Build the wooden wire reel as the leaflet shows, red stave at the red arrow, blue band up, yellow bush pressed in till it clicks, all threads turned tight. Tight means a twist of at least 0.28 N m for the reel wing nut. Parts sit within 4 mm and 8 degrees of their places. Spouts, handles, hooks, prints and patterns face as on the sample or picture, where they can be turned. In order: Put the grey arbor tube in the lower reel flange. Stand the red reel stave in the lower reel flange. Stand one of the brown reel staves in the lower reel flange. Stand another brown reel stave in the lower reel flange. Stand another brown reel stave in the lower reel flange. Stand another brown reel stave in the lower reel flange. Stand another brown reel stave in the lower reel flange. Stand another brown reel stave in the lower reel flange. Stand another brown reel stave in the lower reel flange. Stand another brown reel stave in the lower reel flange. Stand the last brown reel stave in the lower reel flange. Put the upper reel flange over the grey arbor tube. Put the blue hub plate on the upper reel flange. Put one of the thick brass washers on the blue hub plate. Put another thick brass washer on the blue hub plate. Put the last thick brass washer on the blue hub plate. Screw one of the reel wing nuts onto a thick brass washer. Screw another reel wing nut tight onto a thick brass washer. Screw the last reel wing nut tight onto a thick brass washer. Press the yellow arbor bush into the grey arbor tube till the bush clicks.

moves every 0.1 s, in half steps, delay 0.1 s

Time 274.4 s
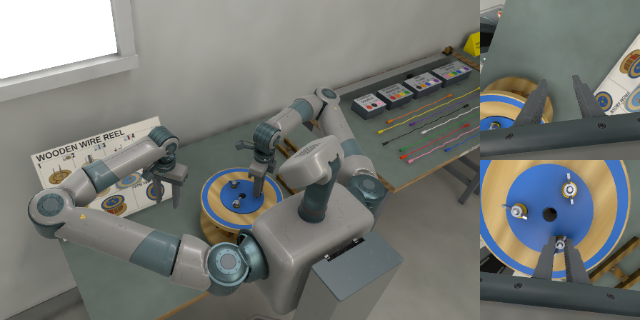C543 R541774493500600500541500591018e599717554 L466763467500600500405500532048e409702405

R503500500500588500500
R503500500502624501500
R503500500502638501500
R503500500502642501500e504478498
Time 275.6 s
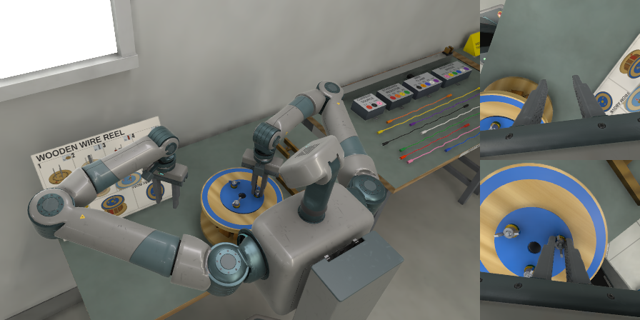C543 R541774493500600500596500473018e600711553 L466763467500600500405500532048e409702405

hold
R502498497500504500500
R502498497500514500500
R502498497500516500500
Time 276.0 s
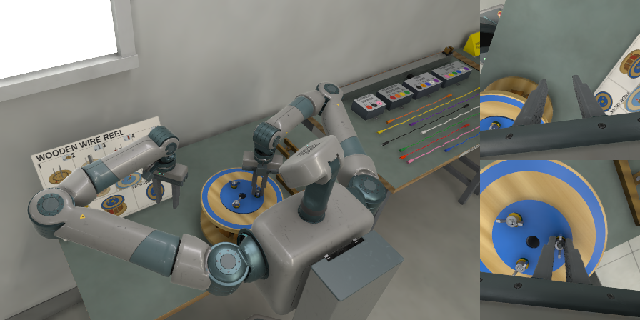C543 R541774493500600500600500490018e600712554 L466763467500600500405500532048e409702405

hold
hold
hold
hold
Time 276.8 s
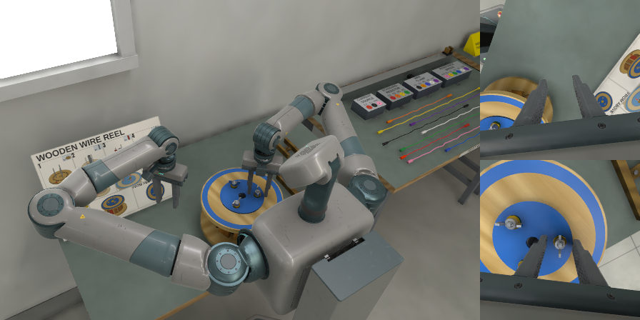C543 R541774493500600500599500484048e600711553 L466763467500600500405500532048e409702405

R503492500
R503480500
R511460505499498502500
R530440514497498500500
R561440531494496501500e600472500
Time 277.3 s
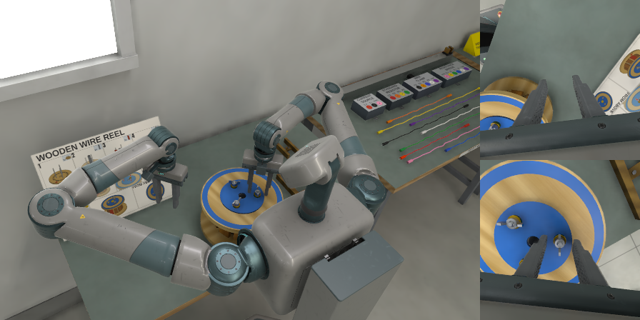C543 R542772493500600500599500483048e601710553 L466763467500600500405500532048e409702405

R602460550490496500500
R633488565487494501500
R650506572486492500500
R655518576486492500500e731554451
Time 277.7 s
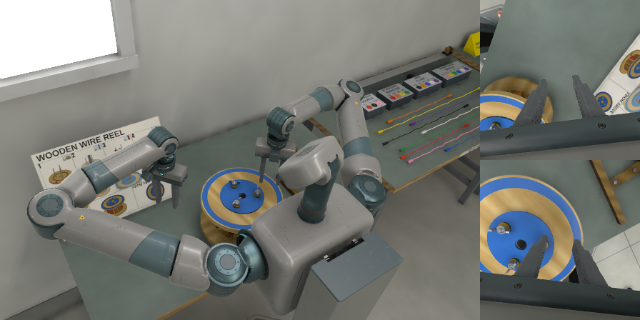C543 R554765500500600496599500486048e622708554 L465763467500600500405500532048e409702405

R653524575486492500500e722548430
R653530575486492500500
R651536573486492500500
R649542574486492500500
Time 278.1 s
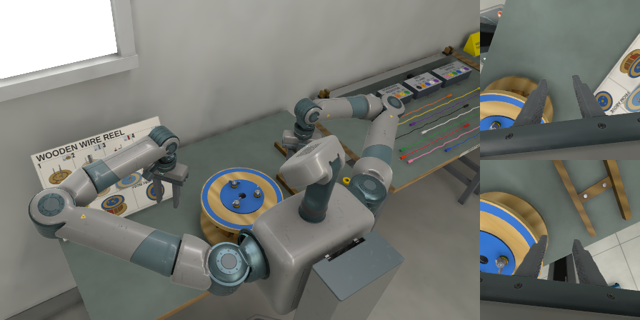C543 R578768513499599487600499490048e659716544 L466763467500600500405500532048e409702405

R649548574487492501500
R647554573488492499507
R645560572488492499500
R643564572487492498500
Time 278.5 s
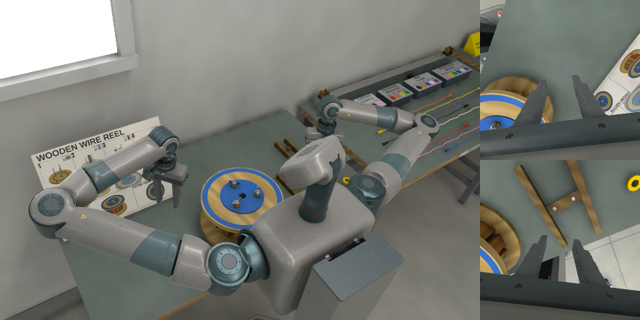C543 R602776525499598478600500495055e685722527 L466763467500600500405500532048e409702405

R641570571486492500500
R638576571487492501500
R637580570487492501500
R625586562490492500500
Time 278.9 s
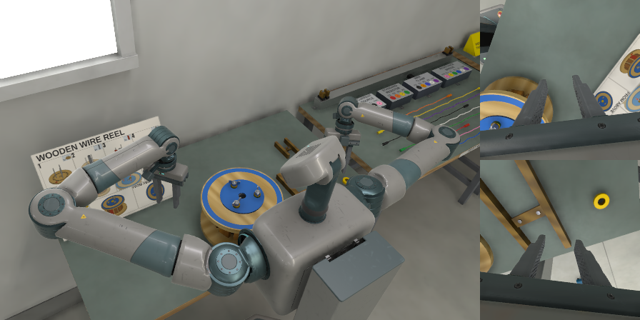C543 R624786537500595470600500499055e698722514 L466763467500600500405500532048e409702405

R603590551491494499500
R572586534494494498500
R539570521
R516550509
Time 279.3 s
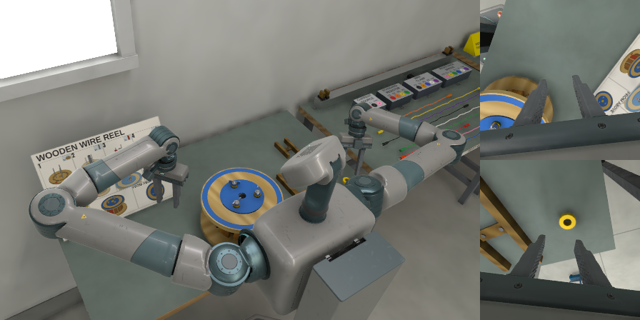C543 R642800546500593464600501503055e700723510 L466763467500600500405500532048e409702405

hold
hold
hold
hold
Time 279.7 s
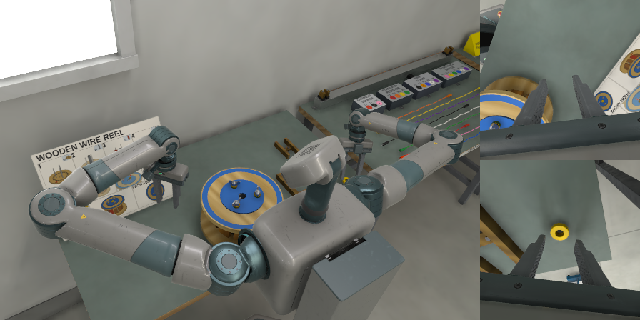C543 R644807548501593463600500504055e700724511 L466763467500600500405500532048e409702405

hold
hold
hold
R495496497
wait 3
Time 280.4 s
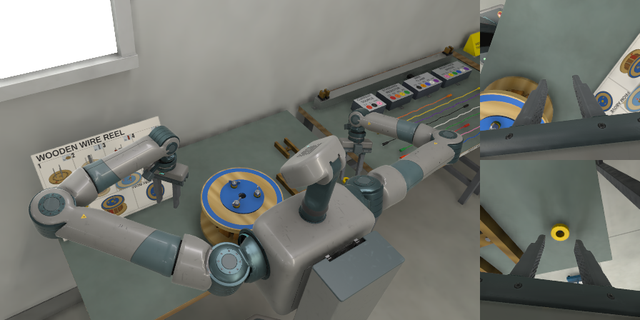C543 R644807548501593464600500504055e699724511 L466763467500600500405500532048e409702405

R500498497
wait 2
R498508499
R499518502
R499526502
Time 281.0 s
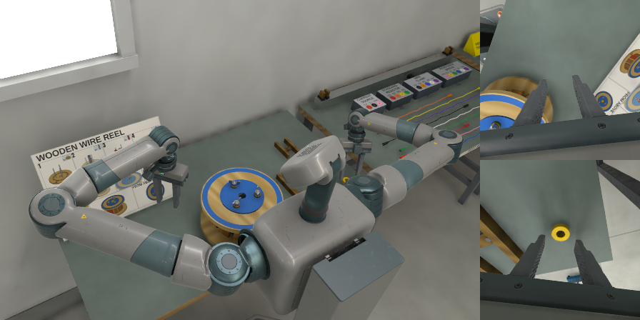C543 R644807548501593464600500504055e699724511 L466763467500600500405500532048e409702405

R500526500
R498518499
hold
R500502497
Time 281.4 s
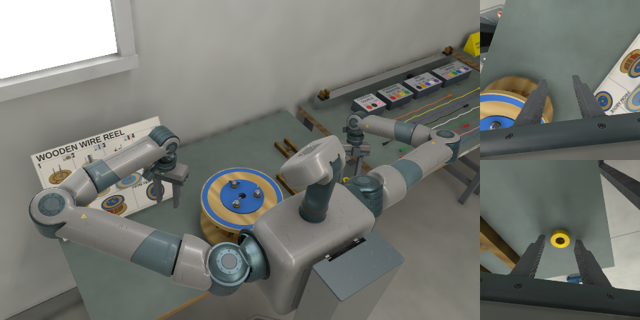C543 R644811548501593464600500504055e698725512 L466763468500600500405500532048e409702405

R500498497502500501467
R500498497
hold
hold
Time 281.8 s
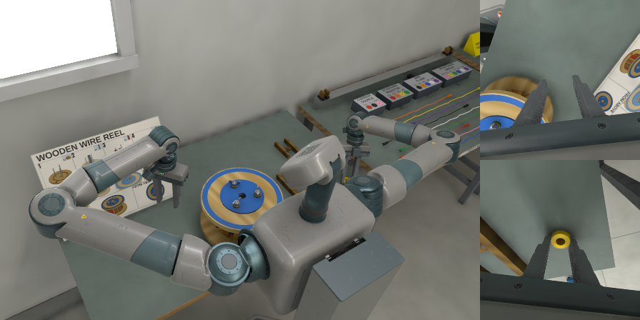C543 R644812548501593464600500504034e699725512 L466763467500600500405500532048e409702405

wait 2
R500486497
R497470498
R484444491
R467424481
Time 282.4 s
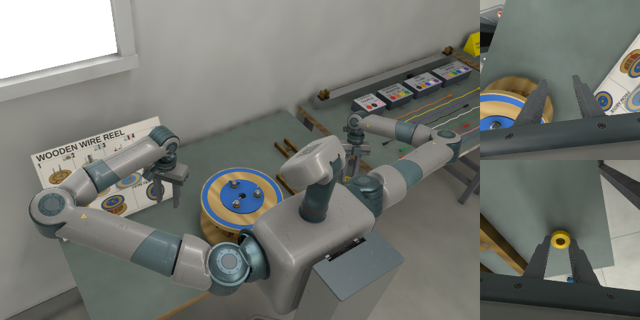C543 R643809548501593464600501504034e699724512 L466763468500600500405500532048e409702405

R432416464
R403414450
R381416440498500499500
R374418435e456502555 Le502502504
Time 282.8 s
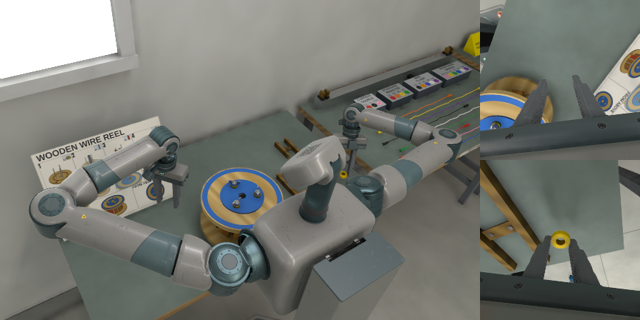C543 R633797543501594465600500504034e698724513 L466763467500600500405500532048e409702405

R369420432
R368422430
R363426430
R363432430
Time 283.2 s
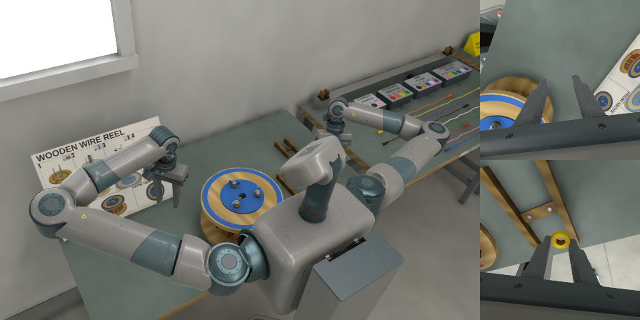C543 R612784532502594465600500504034e691724522 L466763467500600500405500532048e409702405

R362436429e397492589
R360440427e385486590
R359444426e373482586
R359448426e360478582
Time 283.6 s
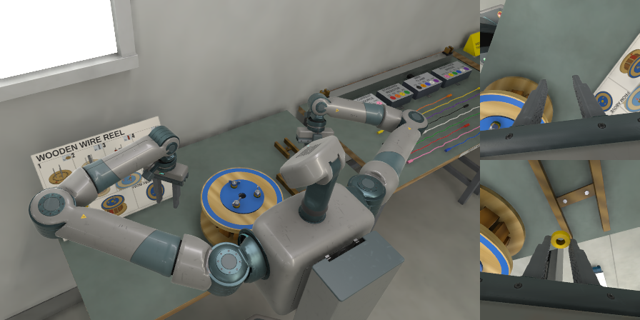C543 R590774521502594465600499504034e675723535 L466763467500600500405500532048e409702405

R356452427e347478577
R356456427e338476569
R354462426e335476559
R355466424e329476548
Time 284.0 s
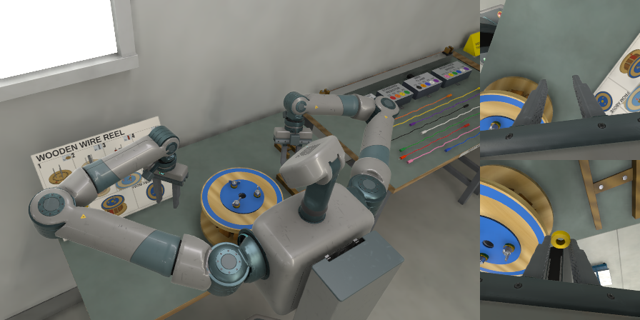C543 R567767510502594465600499504034e651719548 L466763467500600500405500532048e409702405

R354472423e327476536
R352476424e323478524
R356486427e327482512
R367500432e346492503
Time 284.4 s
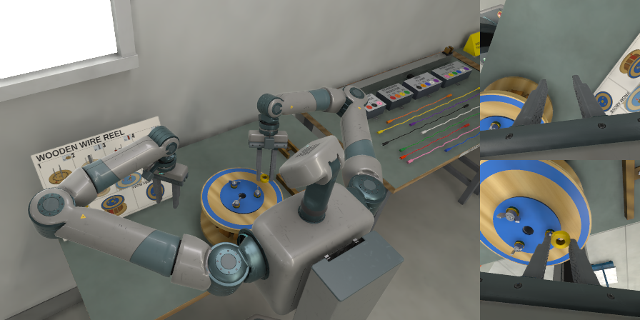C543 R544763498502593464600499504034e623714554 L466763467500600500405500532048e409702405

R403528450e386512498
R443554469e435532498
R478560487e477540501
R496552495e500534503
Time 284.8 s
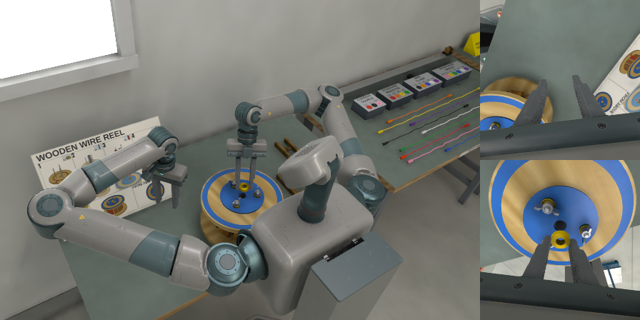C543 R528767490502593464600499504034e602714554 L465763467500600500405500532048e409702405

R501532498e503524502
hold
hold
hold
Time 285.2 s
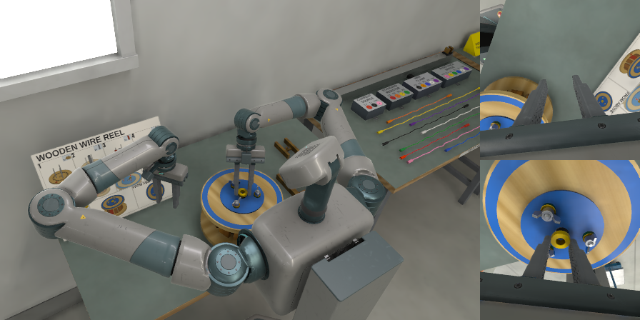C543 R528773490501593464600500504034e601719554 L466763467500600500405500532048e409702405

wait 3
R503498500
R504500501
hold
R506500499
hold
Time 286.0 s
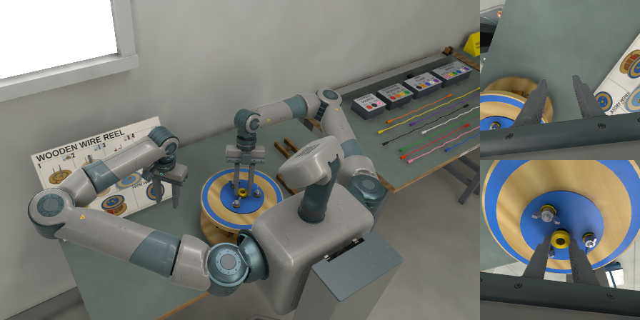C543 R528773490501593464600500504034e601719554 L466763467500600500405500532048e409702405

hold
R503498500
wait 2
R500502500
R499506502500500503500
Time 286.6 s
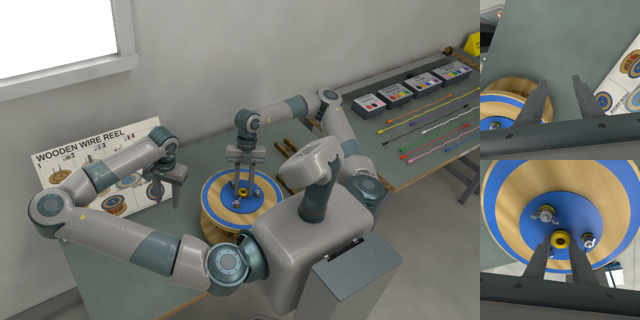C543 R528773490501593464600500504034e602719554 L466763467500600500405500532048e409702405

R500508500
R502510501
R503510500
R503508500
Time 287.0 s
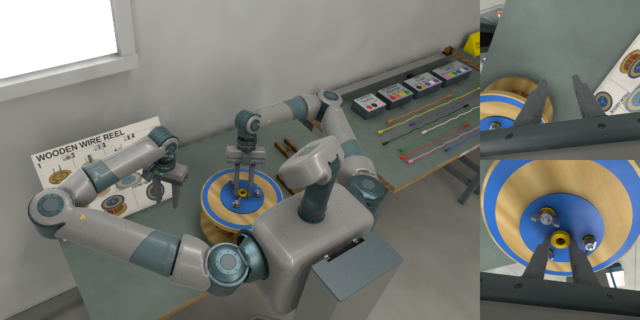C543 R528774490500593464600501504034e602720554 L466763467500600500405500532048e409702405

hold
hold
hold
R501500498500502500510
R501500498500502500507
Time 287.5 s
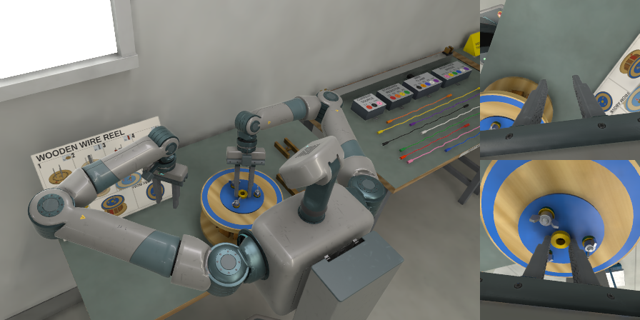C543 R528775490500593464600501504034e602721554 L466763467500600500405500532048e409702405

hold
hold
R503498500506500499500
R502496501514498500500
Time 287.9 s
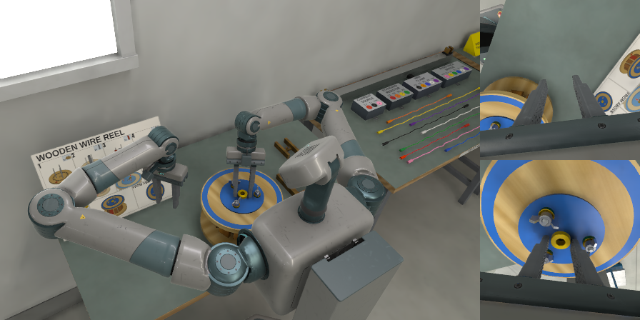C543 R528775490500593464600501503041e602721554 L466763467500600500405500532048e409702405

R502492504530498499500
R500486507546500501500
R501484508553500501500
R500484507549500500500
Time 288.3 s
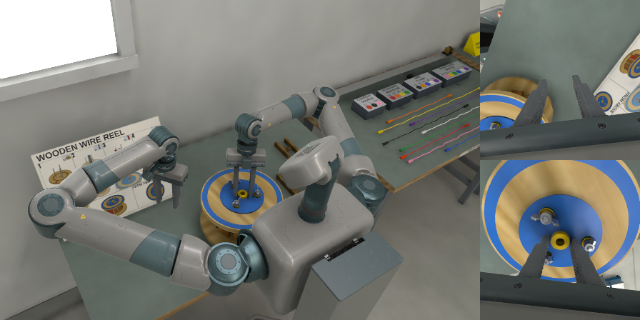C543 R528774491500598480600500504041e598716554 L466763467500600500405500532048e409702405

R501488506536500501472
hold
R503496502
hold
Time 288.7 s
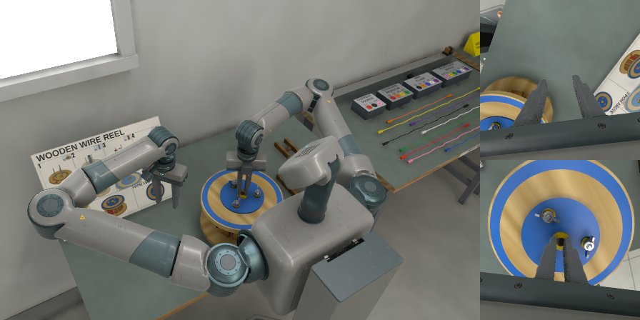C543 R528773492500600499600500504013e590706551 L465763467500600500405500532048e409702405

hold
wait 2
R502502497
R503508500
R503512500
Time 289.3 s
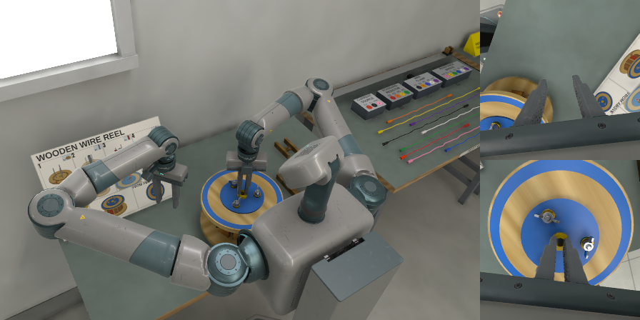C543 R528773492500600500600500504013e589706551 L466763467500600500405500532048e409702405

R503516500
R501516498
R501520498
R501526498
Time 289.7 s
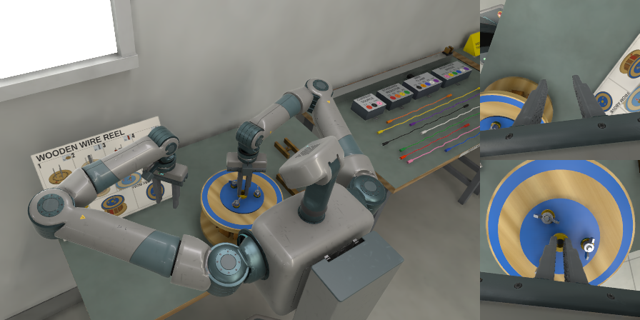C543 R528774492500600500600500504013e589707551 L466763467500600500405500532048e409702405

R501528498
hold
hold
R503528500
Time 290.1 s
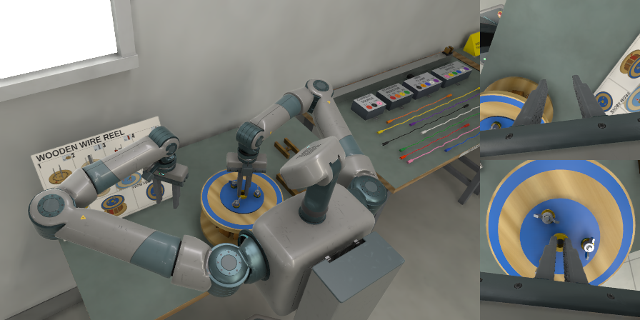C543 R528774492500600500600500504013e589707551 L466763467500600500405500532048e409702405

hold
hold
R503530500
R503532500
R503536500
hold
hold
R501536498
hold
R501538498
hold
hold
R501536498
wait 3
R501508498
hold
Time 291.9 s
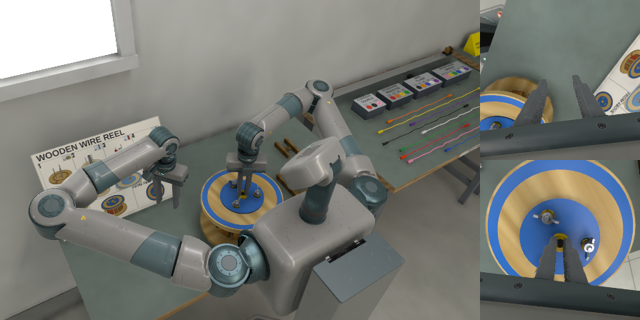C543 R528774492500600500600500504013e589707551 L466763467500600500405500532048e409702405

R501486498
R501452498500500500500
R501410498
R502378497500500500540
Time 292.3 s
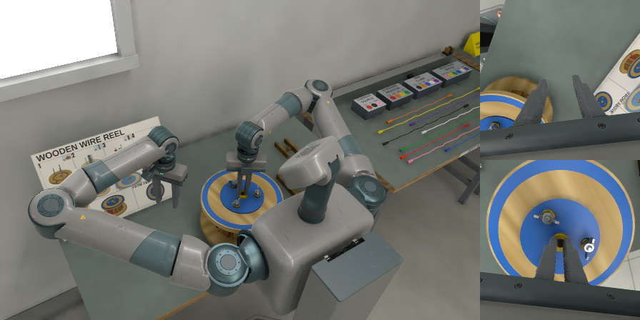C543 R528773492500600500600500504013e589706551 L465763467500600500405500532048e409702405

R503376495500500500540e513420485
R504388498500500500538
R504416498
R503442500
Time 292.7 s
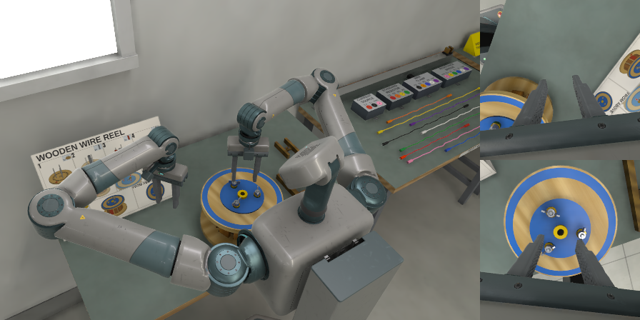C543 R528754492500600500600500504060e591694548 L466763467500600500405500532048e409702405

R503468500
hold
hold
hold
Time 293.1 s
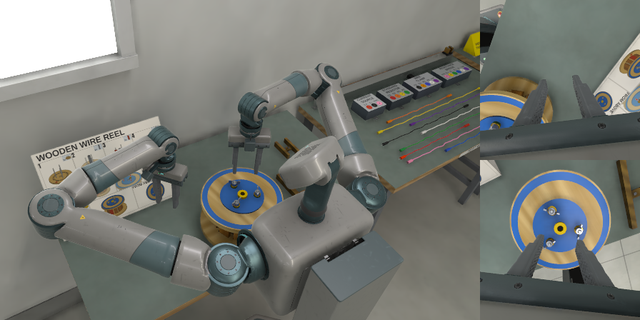C543 R528747492500600500600500504060e591689547 L465763467500600500405500532048e409702405

hold
hold
hold
hold
R504502498
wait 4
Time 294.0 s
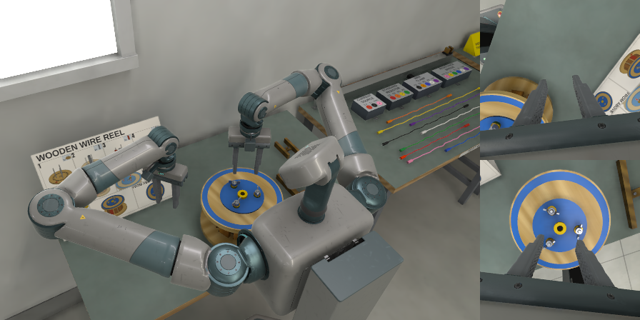C543 R528747492500600500600500504060e591689547 L466763467500600500405500532048e409702405

hold
hold
hold
hold
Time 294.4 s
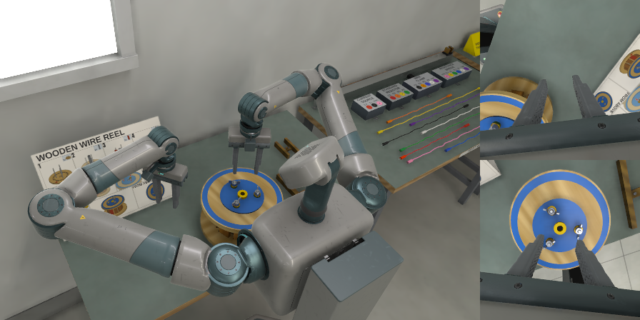C543 R528747492500600500600500504060e591689547 L466763467500600500405500532048e409702405

hold
hold
hold
hold
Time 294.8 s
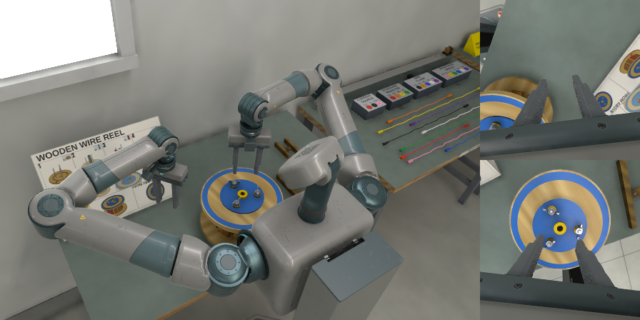C543 R528747492500600500600500503060e591689547 L466763467500600500405500532048e409702405

done
